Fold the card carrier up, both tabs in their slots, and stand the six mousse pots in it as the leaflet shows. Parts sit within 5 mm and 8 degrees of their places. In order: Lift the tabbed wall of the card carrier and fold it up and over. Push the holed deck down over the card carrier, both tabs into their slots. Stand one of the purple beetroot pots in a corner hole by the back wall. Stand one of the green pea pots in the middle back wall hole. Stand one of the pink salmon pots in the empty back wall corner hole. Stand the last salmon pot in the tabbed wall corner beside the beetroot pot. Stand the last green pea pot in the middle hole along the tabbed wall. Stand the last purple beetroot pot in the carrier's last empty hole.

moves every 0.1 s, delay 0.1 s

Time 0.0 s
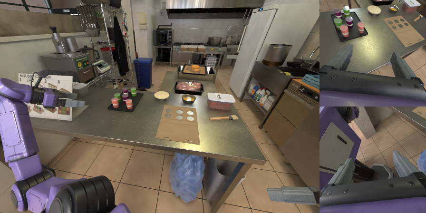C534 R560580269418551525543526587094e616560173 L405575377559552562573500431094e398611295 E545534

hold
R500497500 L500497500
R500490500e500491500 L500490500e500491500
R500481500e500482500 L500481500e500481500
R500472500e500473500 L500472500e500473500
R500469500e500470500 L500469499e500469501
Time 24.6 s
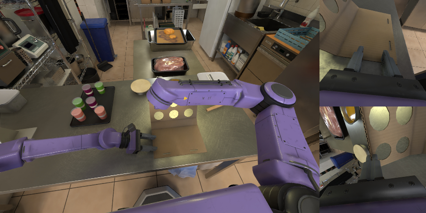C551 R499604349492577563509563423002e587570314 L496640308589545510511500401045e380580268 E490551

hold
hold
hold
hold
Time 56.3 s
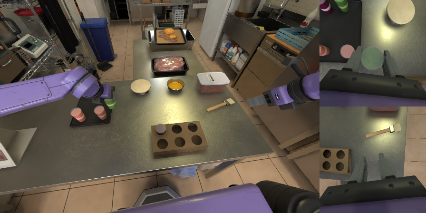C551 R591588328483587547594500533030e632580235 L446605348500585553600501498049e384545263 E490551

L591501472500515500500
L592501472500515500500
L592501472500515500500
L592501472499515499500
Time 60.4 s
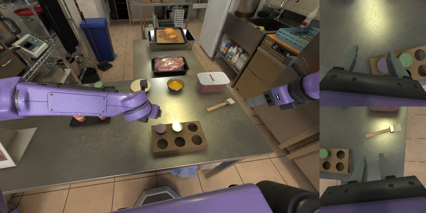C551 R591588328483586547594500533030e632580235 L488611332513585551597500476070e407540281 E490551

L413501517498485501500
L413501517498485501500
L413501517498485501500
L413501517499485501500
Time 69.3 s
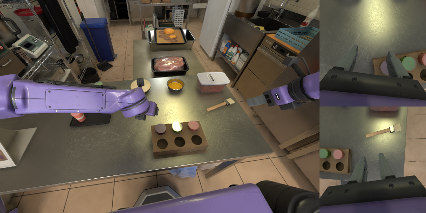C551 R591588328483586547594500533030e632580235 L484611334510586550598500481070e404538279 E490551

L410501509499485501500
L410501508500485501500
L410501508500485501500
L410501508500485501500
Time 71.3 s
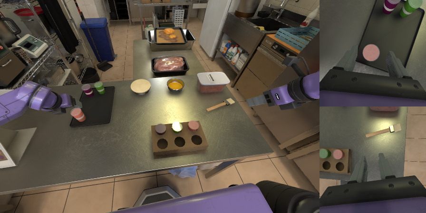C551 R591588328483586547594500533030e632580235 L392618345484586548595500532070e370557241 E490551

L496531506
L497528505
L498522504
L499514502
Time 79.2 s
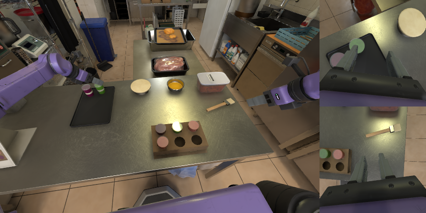C551 R591588328483586547594500533030e632580235 L410612389530581551587499450070e389562277 E490551

L489521516
L498514508501500500500
hold
hold
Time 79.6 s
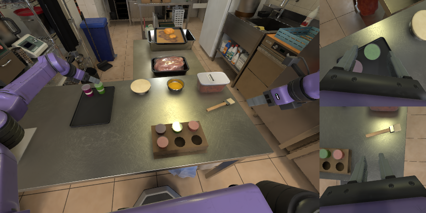C551 R591588327483587547594500533030e632580235 L403617397531580551586499450070e398568285 E490551

L501500500
hold
L501502501
L505508505
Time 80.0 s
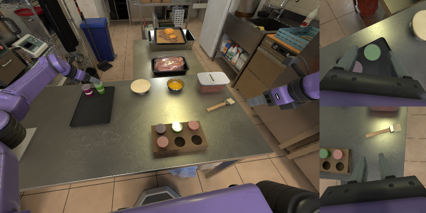C551 R591588328483586547594500533030e632580235 L403617397531580552586500450070e398568285 E490551

L508517509
L509526510
L506531509
L504529507
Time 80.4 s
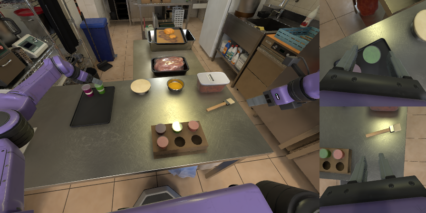C551 R591588328483586547594500533030e632580235 L405621399531580552586499450070e401571288 E490551

L502523505
L501514502
L500507501501500501474
hold
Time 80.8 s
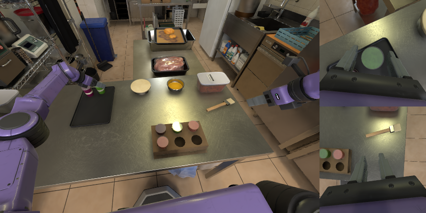C551 R591588328483587547594500533030e632580235 L406630401531580552586499450070e406576291 E490551

hold
L500500500500500500500
L500500500
L500500500500500500495
hold
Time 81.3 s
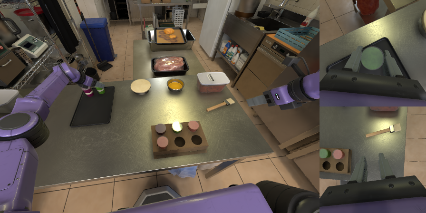C551 R591588328483586547594500533030e632580235 L406630401530580552586500450049e406576290 E490551

hold
hold
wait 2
L500487500
L500472500
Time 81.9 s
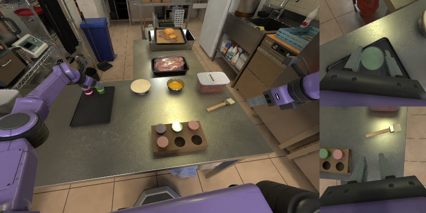C551 R591588328483586547594500533030e632580235 L406630401530580552586500450049e406576290 E490551

L500449500
L502435497
L513438490
L524452481
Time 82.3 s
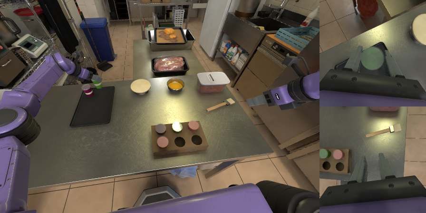C551 R591588328483587547594500533030e632580235 L406615401530580552587500450049e404570289 E490551

L536468472499500499500
L548482462
L560491453
L568498447e475474467
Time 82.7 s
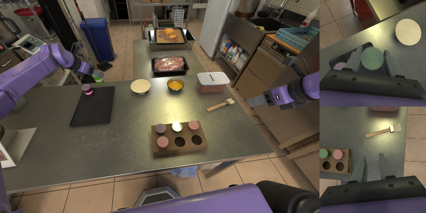C551 R591588328483587547594500533030e633580235 L418604392530580552587500450049e394560281 E490551

L572500444500500500500
L572501444
L572502444
L572502445
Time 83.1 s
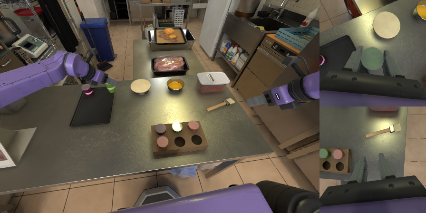C551 R591588328483587547594500533030e632580235 L440604375529580553587501451049e387551271 E490551

L572502445499500499500
L572501445
L571501445
L571501445
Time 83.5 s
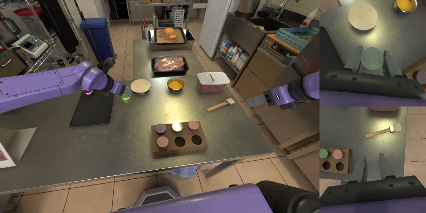C551 R591588328483587547594500533030e632580235 L463604357530580553587500451049e389544269 E490551

L571501445
L571501445
L571501445
L570501446
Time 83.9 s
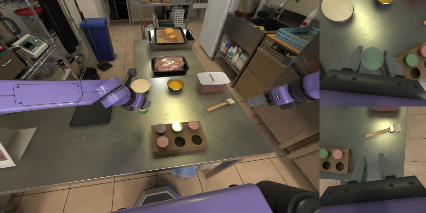C551 R591588328483587547594500533030e632580235 L486604339530580553587500451049e397536272 E490551

L570501446
L570501446
L569503446500500500500
L563512451
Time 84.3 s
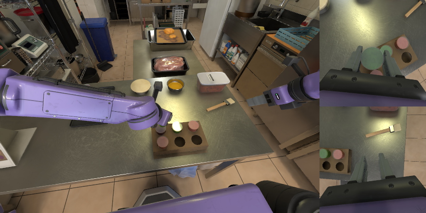C551 R591588328483587547594500533030e632580235 L508605322529580553587500451049e413529277 E490551

L553523458
L534532473
L517533486
L504524496
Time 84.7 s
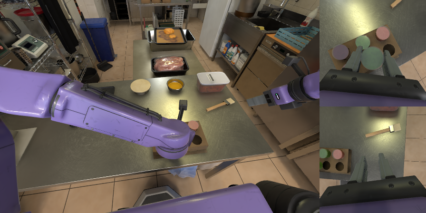C551 R591588328483587547594500533030e632580235 L524612309529580553587501451049e433528282 E490551

hold
hold
hold
hold
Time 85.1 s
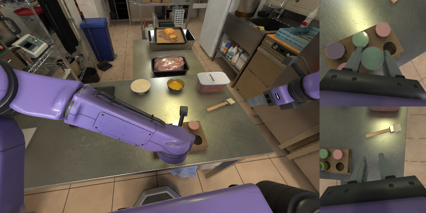C551 R591588328483587547594500533030e632580235 L525617309530580553587500451049e437530284 E490551

L500501500
L500510500
L500520500
L500529500
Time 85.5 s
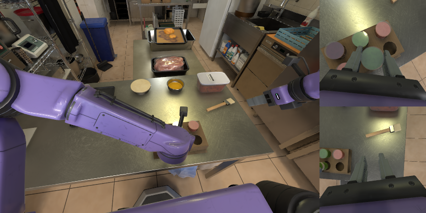C551 R591588328483586547594500533030e632580235 L525618309529580553587500451049e437530284 E490551

L500532500
L499528500
L499522500
L499513499
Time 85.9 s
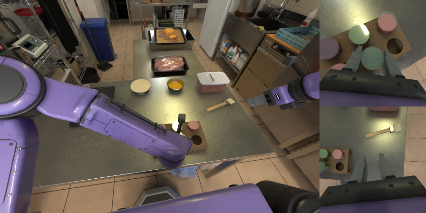C551 R591588328483587547594500533030e632580235 L525628309529580553587500451049e440535287 E490551

hold
hold
hold
L500501500500499500514
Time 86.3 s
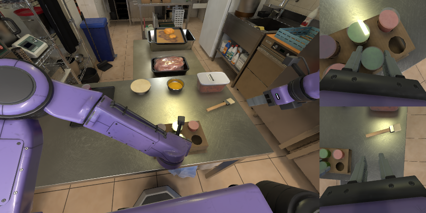C551 R591588328483586547594500533030e632580235 L525630309530580553587500451049e441537288 E490551

hold
L500500500
hold
L500496500
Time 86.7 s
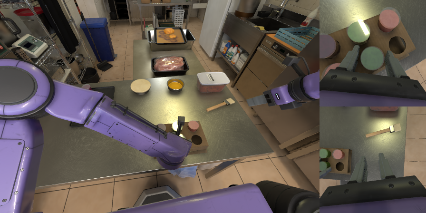C551 R591588328483586547594500533030e632580235 L525630309529580553588500452063e442537289 E490551

L500483500e495489494
L498467501e487481489
L487451508500498500500e472474482
L472446516499496500506
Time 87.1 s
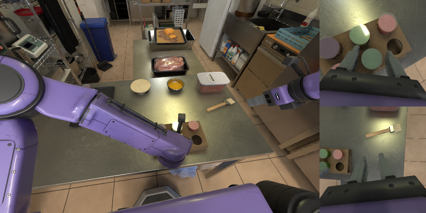C551 R591588328483587547594500533030e632580235 L525624309529579553588500452063e440535287 E490551

L451458528499492500500
L434476538499490500500
L423492545500488500500
L419498548500487500500
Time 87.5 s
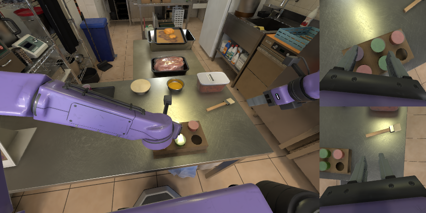C551 R591588328483586547594500533030e632580235 L510611318525580555591500459069e425528281 E490551

L419500548500487501500
L419500548500487501500e451508477
L418500548500487501500e457509477
L417501548500486500500
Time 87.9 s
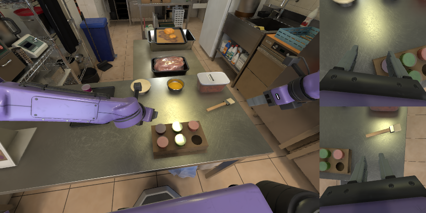C551 R591588328483586547594500533030e632580235 L484611334517580558596500472069e406531275 E490551

L417501548500486500500
L417501547500487500500
L418500547500487501500
L418500547500487501500
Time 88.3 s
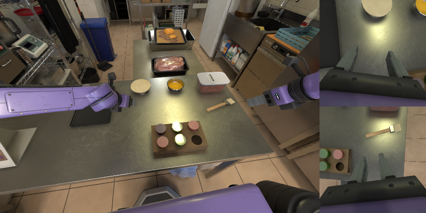C551 R591588328483586547594500533030e632580235 L458611349509580559599499486069e394535268 E490551

L418500547500486501500
L418500547500486500500
L418500547500487500500
L418500547500487500500
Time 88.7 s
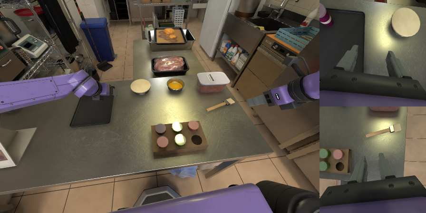C551 R591588328483586547594500533030e632580235 L432611364500580560600499501069e388540265 E490551

L417500547500487501500
L418500547500487501500
L419500546501487501500
L425501544501488501500
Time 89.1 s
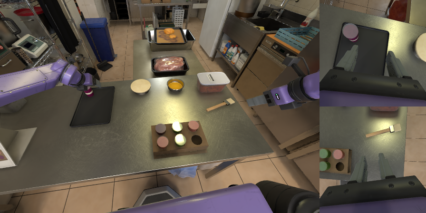C551 R591588328483586547594500533030e632580235 L406611380491581558599500515069e387546268 E490551

L443511535501490500500
L464519524
L483520513
L494511506501499501500
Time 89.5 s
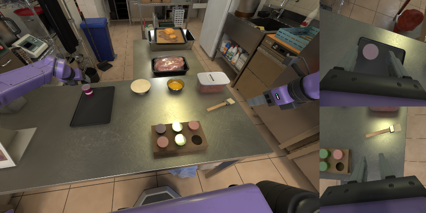C551 R591588327483586547594500533030e632580235 L388615390486581557597499525069e391553276 E490551

hold
hold
hold
hold
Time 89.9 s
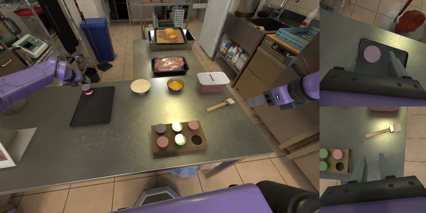C551 R591588328483586547594500533030e632580235 L387617391485580558597500525069e391555277 E490551

L500509503
L500518506
L500528508
L500531509
L499529507
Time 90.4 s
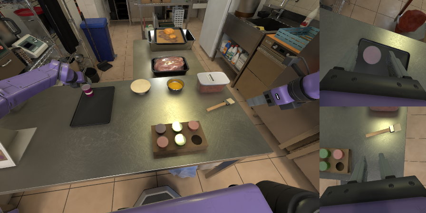C551 R591588328483586547594500533030e632580235 L387621393485580558597500525069e392558279 E490551

L499523504
L499514502
L500507501500500500474
hold
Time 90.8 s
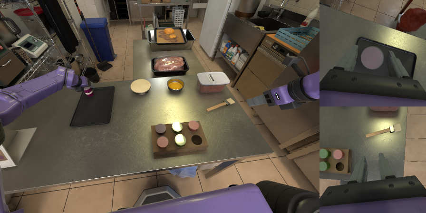C551 R591588328483587547594500533030e632580235 L387630394485580558597500525069e394562282 E490551

L500500500
hold
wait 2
L500488500
L500473500
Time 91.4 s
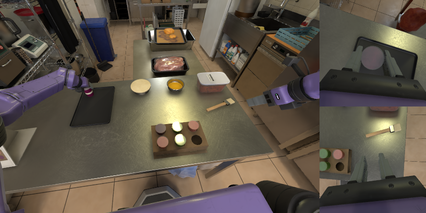C551 R591588328483586547594500533030e632580235 L387630395485580558597500525049e394563282 E490551

L500450500
L504435498500501500500
L519434490500503500500
L539445480500506500500
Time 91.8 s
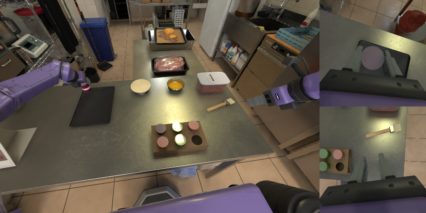C551 R591588327483587547594500533030e633580235 L387618394485580558597500525049e394558280 E490551

L558467470500508500500
L570484463500510500500
L577496460500511500500e495473479
L580500458499511500500
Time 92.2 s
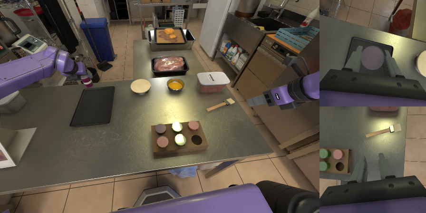C551 R591588328483587547594500533030e632580235 L402604387489580559598500518049e391547273 E490551

L581501458499511500500
L581502457499511500500
L581502458499511499500
L581502458499511499500
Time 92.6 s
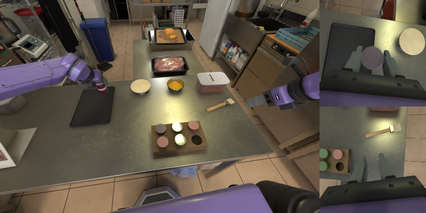C551 R591588328483587547594500533030e632580235 L427604374496580560600501506049e391539268 E490551

L580502458499512499500
L580502458500512500500
L580502457500512500500
L580501457500511500500
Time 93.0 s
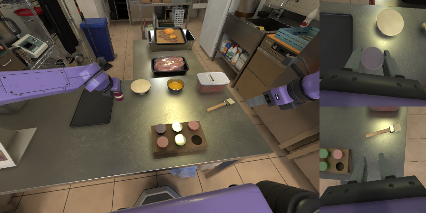C551 R591588328483587547594500533030e632580235 L452604360504580560600500494049e396534269 E490551

L580501457500511500500
L580501458499511500500
L580501458499511500500
L580501458499511499500
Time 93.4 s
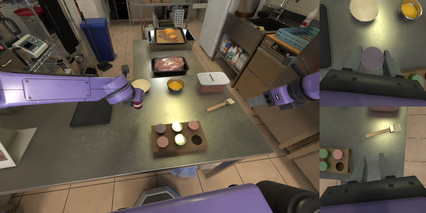C551 R591588328483587547594500533030e632580235 L478605347510580559598501482049e406530273 E490551

L579501458500511499500
L579501458500512499500e551493513
L579501458500512500500
L579501458500512500500
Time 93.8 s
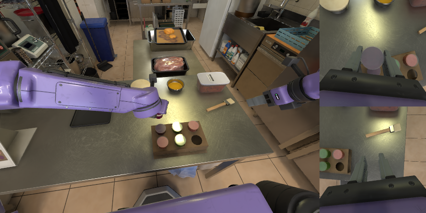C551 R591588328483587547594500533030e632580235 L504605333518580557595500470049e421527278 E490551

L579501457500511500500
L578502458500511499500
L571511461500510499500
L560521467500509499500
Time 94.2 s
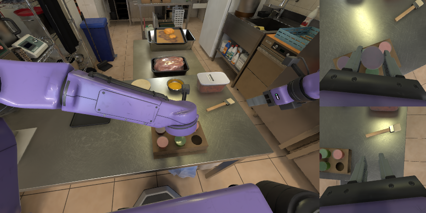C551 R591588328483587547594500533030e632580235 L529605320524580554591501459049e440526281 E490551

L540530478e540514504
L521533489e526513504
L506524497e513509503
L500513501e504505502
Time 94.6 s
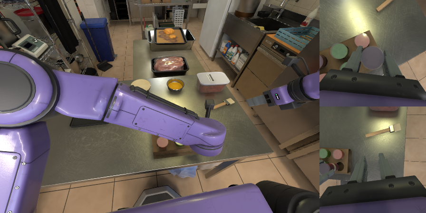C551 R591588328483587547594500533030e632580235 L545613311528580552588500452049e454530282 E490551

L499504501e500501501
hold
hold
hold
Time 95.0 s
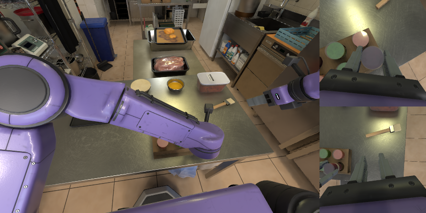C551 R591588328483586547594500533030e632580235 L545617311529580552587500451049e456532283 E490551

L499510500
L499520500
L499530499
L500532499e508518509
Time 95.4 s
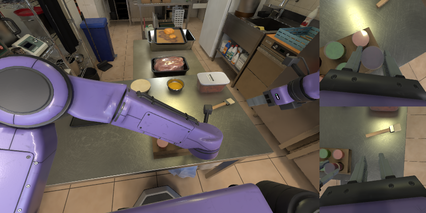C551 R591588328483586547594500533030e632580235 L545619311529580552588500452049e457533283 E490551

L500528499e505520511
L499522500e502518510
L499513500e500512507
hold
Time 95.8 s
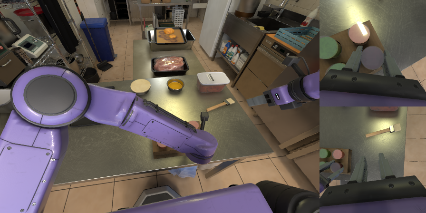C551 R591588328483586547594500533030e632580235 L545629311529580552588500452049e459539286 E490551

hold
hold
L500500499500500500515
hold
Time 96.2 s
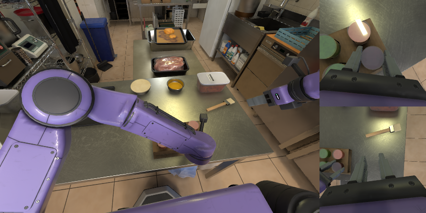C551 R591588328483586547594500533030e632580235 L545630311529580552588500452049e459540287 E490551

L500500500
hold
L500497500
L500486500
L498471500
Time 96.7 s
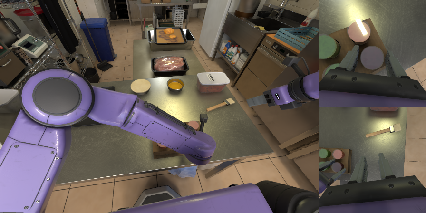C551 R591588328483586547594500533030e632580235 L545630311529580552588500452064e459540287 E490551

L491453501
L480443503
L460449507e448472490
L441463511e435477490
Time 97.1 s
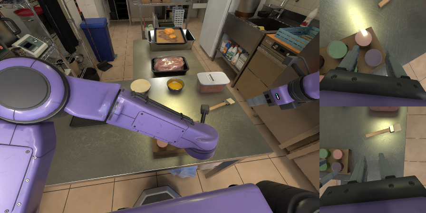C551 R591588328483586547594500533030e632580235 L541616312529580553588500452064e452534285 E490551

L427477514e425484488
L420485516e420491484
L419487516e419496478
L418488516e419501472
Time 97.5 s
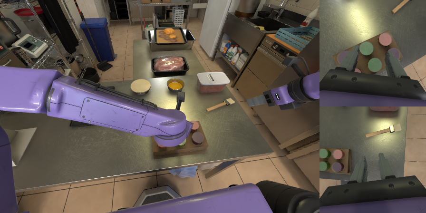C551 R591588328483586547594500533030e632580235 L519607316529580553587500451064e430528282 E490551

L418488515e421505465
L419488515
L420489514
L425489514
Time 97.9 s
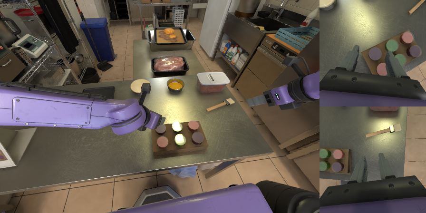C551 R591588328483586547594500533030e632580235 L494603321530580553587500451064e405529272 E490551

L436491511
L451493509
L470497505
hold
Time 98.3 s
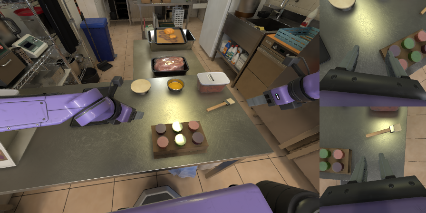C551 R591588328483586547594500533030e633580235 L474600325530580552587500451064e387536259 E490551

hold
hold
L500500500500500500500
hold
